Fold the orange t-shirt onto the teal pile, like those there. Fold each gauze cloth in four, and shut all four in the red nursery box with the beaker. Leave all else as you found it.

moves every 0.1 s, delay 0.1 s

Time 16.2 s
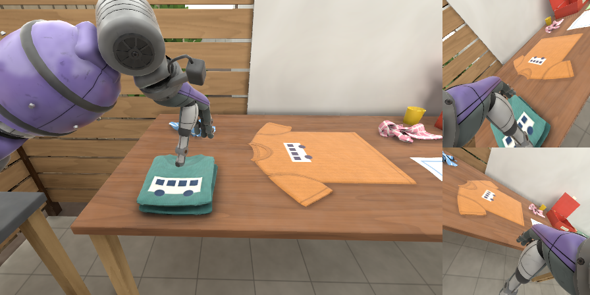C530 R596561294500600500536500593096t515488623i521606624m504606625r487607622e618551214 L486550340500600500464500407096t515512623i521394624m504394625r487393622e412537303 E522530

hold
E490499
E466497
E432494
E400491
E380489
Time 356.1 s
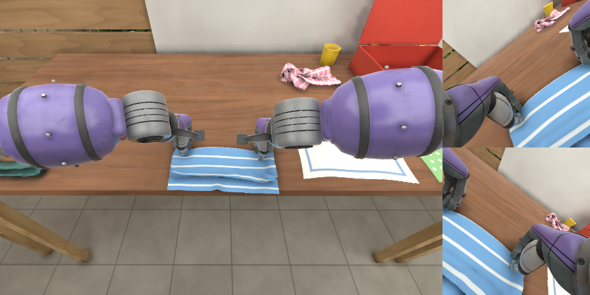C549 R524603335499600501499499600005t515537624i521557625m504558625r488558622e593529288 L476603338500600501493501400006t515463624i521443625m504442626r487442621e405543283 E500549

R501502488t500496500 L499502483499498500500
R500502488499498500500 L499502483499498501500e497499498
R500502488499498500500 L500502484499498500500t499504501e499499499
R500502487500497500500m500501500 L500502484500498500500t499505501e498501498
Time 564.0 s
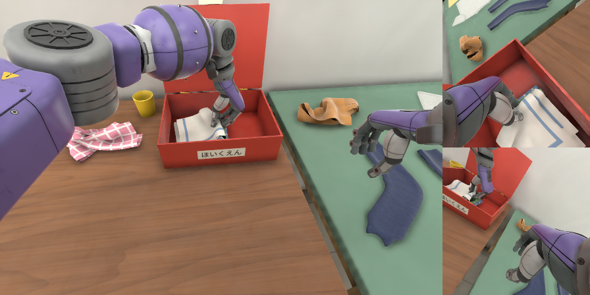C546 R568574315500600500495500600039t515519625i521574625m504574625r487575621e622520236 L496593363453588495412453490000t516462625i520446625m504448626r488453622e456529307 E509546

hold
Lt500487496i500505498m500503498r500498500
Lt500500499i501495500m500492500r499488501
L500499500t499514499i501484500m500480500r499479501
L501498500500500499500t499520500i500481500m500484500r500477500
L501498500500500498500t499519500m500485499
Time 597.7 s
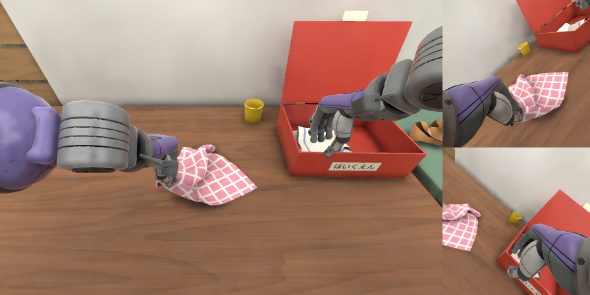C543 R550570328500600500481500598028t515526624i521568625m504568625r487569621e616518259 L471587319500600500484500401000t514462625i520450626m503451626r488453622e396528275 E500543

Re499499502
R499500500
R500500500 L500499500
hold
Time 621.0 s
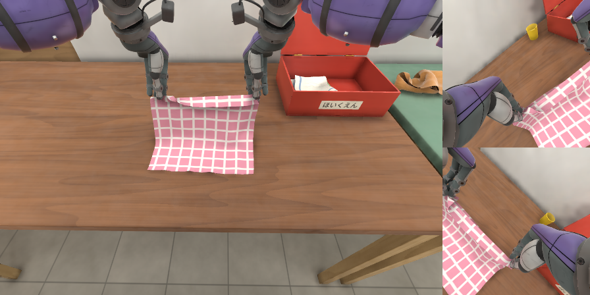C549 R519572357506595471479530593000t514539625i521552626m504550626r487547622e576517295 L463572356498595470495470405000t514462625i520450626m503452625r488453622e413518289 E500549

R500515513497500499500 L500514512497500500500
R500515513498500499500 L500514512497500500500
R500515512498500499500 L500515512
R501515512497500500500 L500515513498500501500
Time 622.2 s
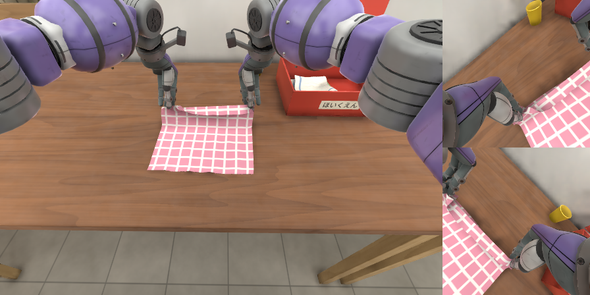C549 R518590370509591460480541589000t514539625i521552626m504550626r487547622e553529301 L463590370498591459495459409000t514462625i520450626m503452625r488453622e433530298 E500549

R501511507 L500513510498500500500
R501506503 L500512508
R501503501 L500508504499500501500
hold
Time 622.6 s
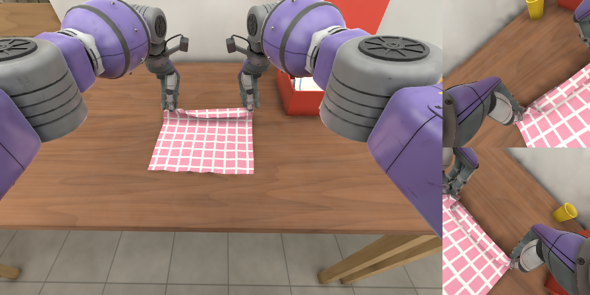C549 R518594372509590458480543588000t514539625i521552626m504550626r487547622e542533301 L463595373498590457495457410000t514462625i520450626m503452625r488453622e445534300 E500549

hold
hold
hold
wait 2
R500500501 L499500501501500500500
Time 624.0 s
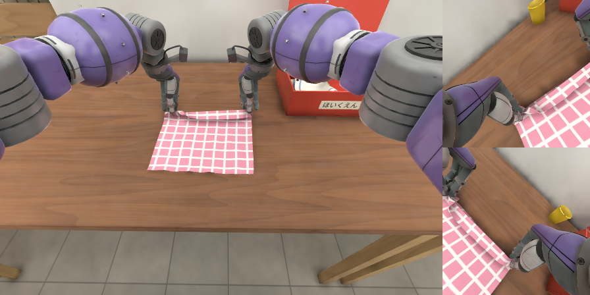C549 R518596373507594468481533592000t514539625i521552626m504550626r487547622e555533301 L462597374498594467495467406000t514462625i520450626m503452625r488453622e433534298 E500549

R501505502505501501500 L500504501506500499500
R500505503505502501500 L499503501506500499500
R500505502505503501500 L499504501506500500500
R501504502505502501500e509505499 L499503501504500500500
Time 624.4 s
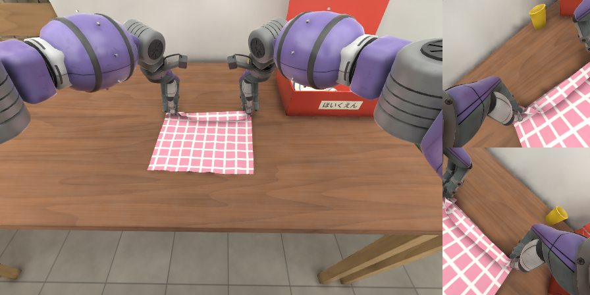C549 R518598375505597475483525595000t514539625i521552626m504550626r487547622e560534300 L463599375499597475495475403000t514462625i520450626m503452625r488453622e428534296 E500549

R501502502504501501500 L500502501503500500500
hold
hold
hold
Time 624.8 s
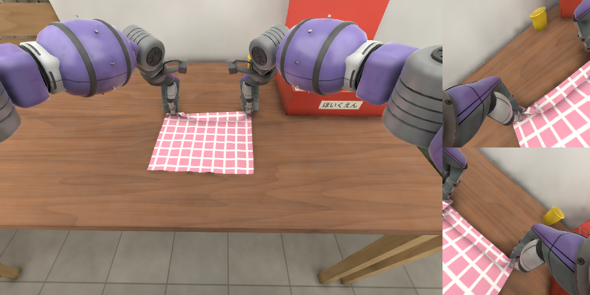C549 R518600376503598481485519597000t514539625i521552626m504550626r487547622e562535300 L462600375499598481495481402000t514462625i520450626m503452625r488453622e426534296 E500549

Rt502515495i499490497 Lm501503498
Rt502509497i499496499m500501499r500505501 Lt501491496i501504498m501498499r499495500
Rt501496499i500507500m500510500r499515501 Lt501503499i501490501m500488500r500490500
R500500501501500500500t500488499i499514499m500516500r499517500 L500500501501500500500t500511499i501485500m500485500r499478502
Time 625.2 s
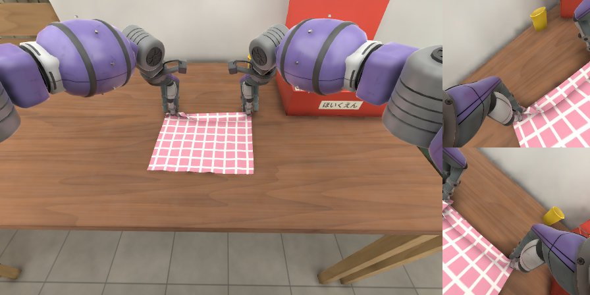C549 R519600376503598481485519597000t514539625i521552626m504551625r487550622e562535300 L462600375499598481495481402000t514462625i521449626m504451625r487451622e426534296 E500549

Rt501486500i500517500m500514500r501512499 Lt501513500i500482501m500486500r500484501
R500499501502500500500i500512499m500509500r501509499 L501499501502500500500i500489499m500490500r500489499
R500499502502500500500t500496500i500504500r501505500 L501499501502500499500i500496499
R500500502502500501500 L500500502503500499500t500501500
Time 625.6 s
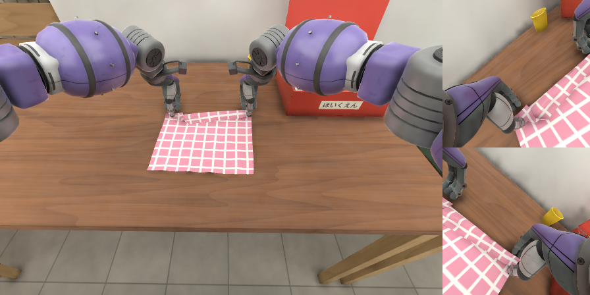C549 R519600376503599483485517597026t515526624i521568625m504567625r488566621e563535300 L462600376499599483495483402025t515473624i521432626m504434625r487433622e425534295 E500549

R499501502503500501500 L500501503503501500500
R500501502503500501500 L500501503503501500500
R501501503503500500500 L501500503503500500500
R500501504503500500500 L500501503504499500500
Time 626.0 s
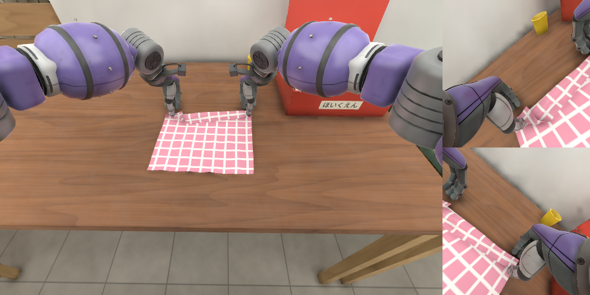C549 R519600377502599487485513598026t515526624i521567626m504568625r488568622e564535299 L462600377499599487494487401026t515474624i521433625m504433625r487432621e424534295 E500549

R500501505504500500500 L500501504504500500500
R500501505504501501500 L499501505504500499500
R501501506504501501500 L499501507504500499500
R501501507505501501500 L499502507504500500500
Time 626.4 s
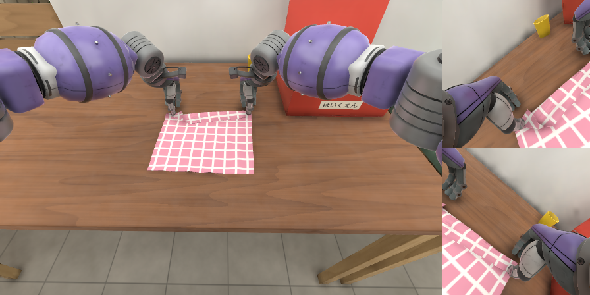C549 R519600380501600492485508599026t515526624i521567626m504568625r488568622e565535299 L462600379500600493494493400026t515474624i521433625m504433625r487432621e423535295 E500549

R501501507505501500500 L499501507504500500500
R501501507504501500500 L499501507505500500500
R501501508504501501500 L499501508505500499500
R501501508505501501500 L499501507505500499500
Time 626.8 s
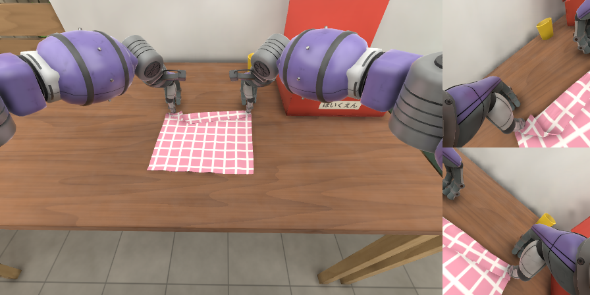C549 R519601383501600498486502599026t515526624i521567626m504568625r488568622e565536299 L462601382500600498494498400026t515474624i521433625m504433625r487432621e424536295 E500549

R501500507505502501500 L499500508505500500500
R500500507505502501500 L499500507505500500500
R501500507506503500500 L499500507505500500500
R500500507506503500500 L499500506505500499500
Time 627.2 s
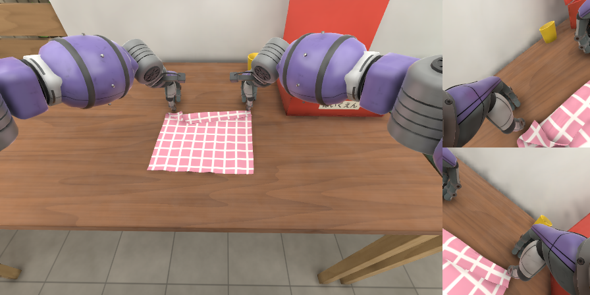C549 R519601386499600506489494599026t515526624i521567626m504568625r488568622e565537299 L461601386500600506494506400026t515474624i521433625m504433625r487432621e424537295 E500549

R500499504 L500500504
R500498502 L500498502502500500500
R501495501 L500494501
R500491500 L500491500e499492501
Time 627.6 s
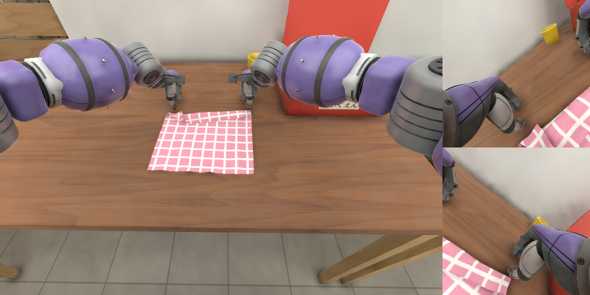C549 R519600388499600510492490599026t515526624i521567626m504568625r488568622e564537299 L461601387501599510494510401026t515474624i521433625m504433625r487432621e424538294 E500549

R500487499 L500487500
R500485499 L500485499
R501487499 L500487499
R500490499 L500491499
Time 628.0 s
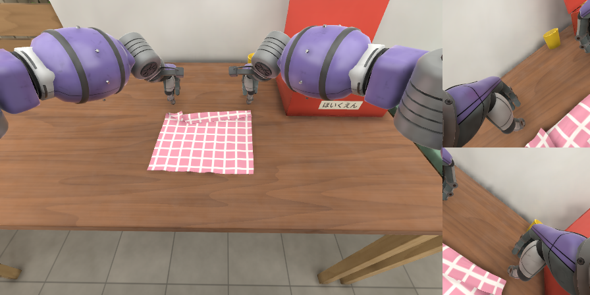C549 R519596388499600510492490599026t515526624i521567626m504568625r488568622e566535299 L461596387501599511494511401026t515474624i521433625m504433625r487432621e422534294 E500549

L500495499
hold
hold
hold
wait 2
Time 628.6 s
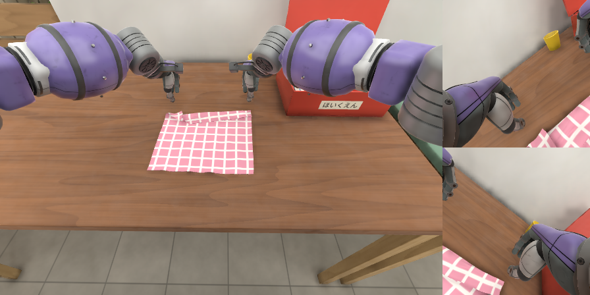C549 R519593388499600510491490599026t515526624i521567626m504568625r488568622e566533299 L461593387501599511494511401026t515474624i521433625m504433625r487432621e422533294 E500549

L500500501
hold
R501500500
hold
hold
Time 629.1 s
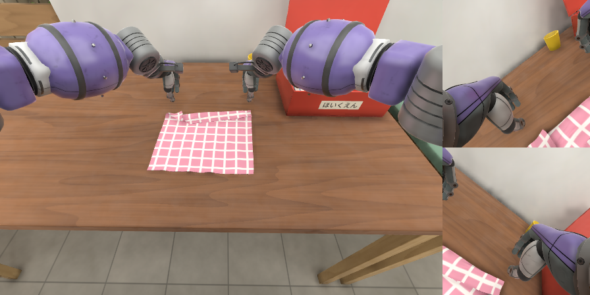C549 R520593388499600510492490599026t515526624i521567626m504568625r488568622e566533299 L461593387501599511494511401026t515474624i521433625m504433625r487432621e422533294 E500549

R499499495500501500500 L500499495
R498498489 L499499489499500500500
R498497481499502500500 L498498482498499500500
R497498475497502500500 L498497477497499500500
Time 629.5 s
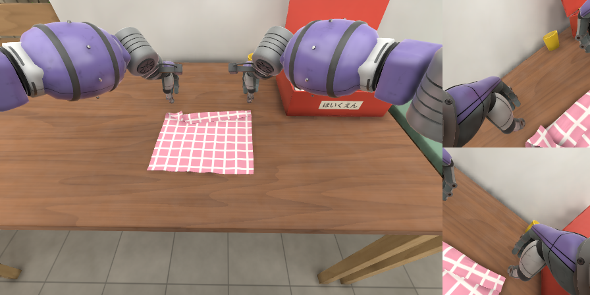C549 R519593385499600510493490599026t515526624i521567626m504568625r488568622e568533299 L461593384500600510494510401026t515474624i521433625m504433625r487432621e420533293 E500549

R497498474497502500500 L497498475497499500500
R497498475497502500500 L498499476e484493492
R496499475497503500500 L498499477497500500500
R496500477 L498499479497500500500
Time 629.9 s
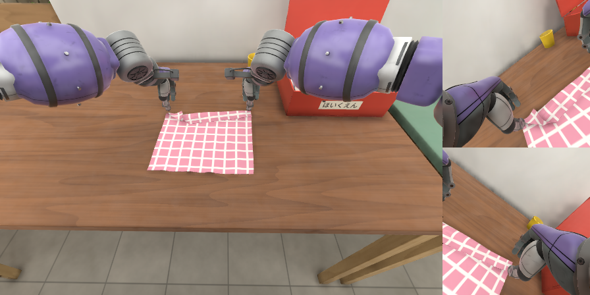C549 R518592374500600506496494600026t515526624i521567626m504568625r488568622e574530297 L460592374500600507495507400026t515474624i521433625m504433625r487432621e413531289 E500549

R496500478498502500500 L498501479497499500500
R497501479497502500500 L499501480
R496503479497502500500 L500502480498500500500
R496505478498502500500 L499505480497500500500
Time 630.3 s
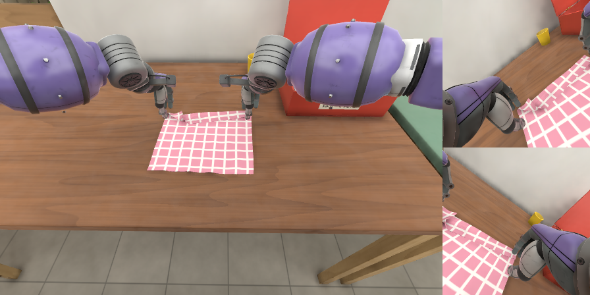C549 R517592365500600503499497600026t515526624i521567626m504568625r488568622e578529296 L460592365500600504496504400026t515474624i521433625m504433625r487432621e407530286 E500549

R496507480498502500500 L499507482
R497509481498502500500 L499509483498499500500
R497509487498502500500 L499509488e496500497
R498510491 L500510492499500500500
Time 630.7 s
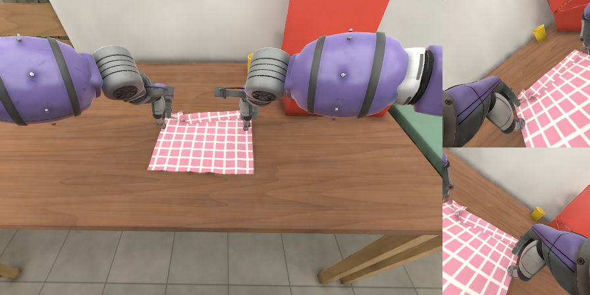C549 R515595356500600501502499600026t515526624i521567626m504568625r488568622e580530295 L459596358500600501497501400026t515474624i521433625m504433625r487432621e404531283 E500549

R499510496 L500510497
R500511498 L500511499
R500510500 L500510500
R500510500 L500510500
